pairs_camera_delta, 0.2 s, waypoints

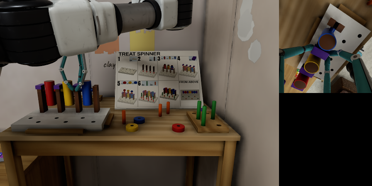R -254 -23 737, -9 96 25, -1 25 -97, 30, tips 0 -41 199, 7 10 202, -7 10 201. Camera 287, -1 -97 -24

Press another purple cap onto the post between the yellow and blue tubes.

position x=-1 y=-6 z=-3 rotation rx=-0.2 ry=-0.1 rz=+0.1 grip=-16 thumb thumb_x=+0 thumb_y=+23 thumb_z=-4 index index_x=-3 index_y=-21 index_z=-5 middle middle_x=+2 middle_y=-20 middle_z=-4
